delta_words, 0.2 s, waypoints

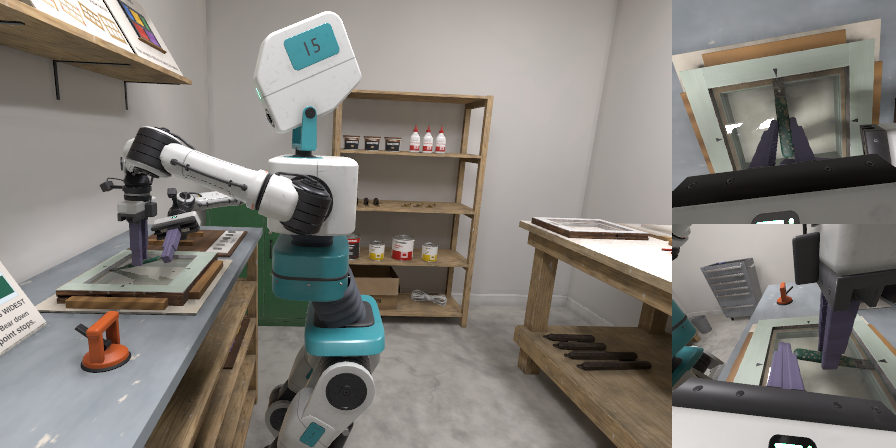R -448 335 1047, 15 42 -90, -97 26 -4, 0. L -521 345 1046, -2 100 0, -4 0 100, 22. Base. Camera 412, 1 21 98, 100 -4 0

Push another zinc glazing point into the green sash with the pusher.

R left 2 down 1 away 1 tipaway 0 L left 14 down 1 near 2 tipleft 2 close 22 B500500500
